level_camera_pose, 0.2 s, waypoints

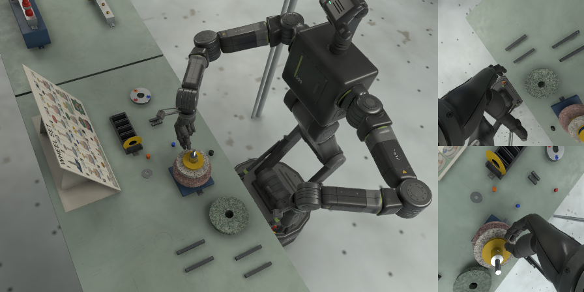R 26 1292 872, 33 76 -56, -37 65 66, 7, tips 15 36 124, 24 57 125, 6 58 126, -10 42 56, -22 42 51. L 319 1247 606, -43 65 62, -32 -76 57, 96, tips 15 31 111, 21 -125 111, 4 -125 113, -13 -125 109, -30 -120 89. Base. Camera 2294, 9 82 56, 99 -11 0
R506823468533576444463565566007t500500500i500500500m500500500r500500500l500500500 L580812401457565562468424557096t500500500i500500500m500500500r500500500l500500500 B500500500

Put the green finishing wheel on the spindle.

R504820472533576444463565566010t500498500i500502500m500502500r500498505l500498505
